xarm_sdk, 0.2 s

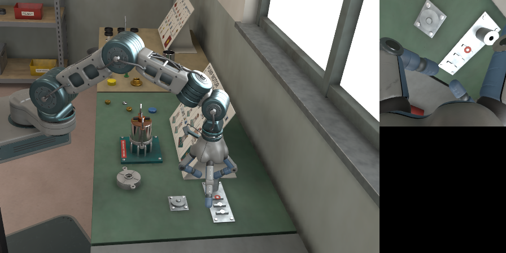R 388 -534 118, -1 1 -100, 82 -58 -1, 31, tips 0 -21 128, 124 0 138, 0 29 128, -124 0 138. Base. Camera -338 -1310 919, 55 66 -50, 80 -60 8
arm.set_servo_cartesian([388.0, -534.2, 117.6, -179.3, -0.4, 54.8])
arm.set_gripper_position(165)
arm.move_thumb(0.0, -21.3, 127.6)
arm.move_index(124.0, 0.0, 138.2)
arm.move_middle(0.0, 28.9, 128.3)
arm.move_ring(-123.9, 0.0, 138.0)
base.move(0.0, 0.0, 0.0)

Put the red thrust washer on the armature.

arm.set_servo_cartesian([423.1, -538.1, 105.5, -179.6, 0.0, 45.8])
arm.set_gripper_position(129)
arm.move_thumb(0.0, -19.0, 127.1)
arm.move_index(123.7, 0.0, 138.4)
arm.move_middle(0.0, 25.9, 126.3)
arm.move_ring(-123.7, 0.0, 138.4)
